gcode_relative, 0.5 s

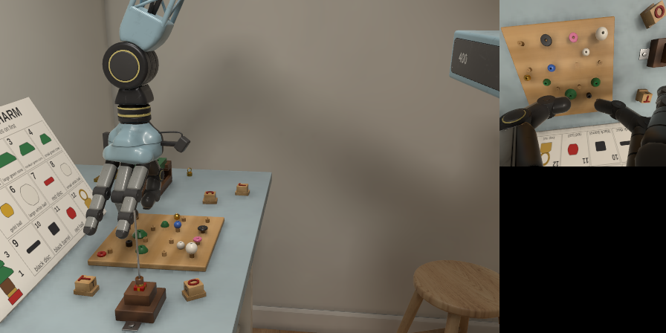R 730 -102 878, 0 5 -100, 21 98 5, 38, tips 0 -31 158, 30 125 157, 0 29 160, -30 124 157. Base. Camera 482 778 1261, 4 -95 -31, -100 -4 0

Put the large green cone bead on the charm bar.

G91 G1 X10.8 Y-23.0 Z-32.8 A-0.2 B-0.3 C16.0 S37.4
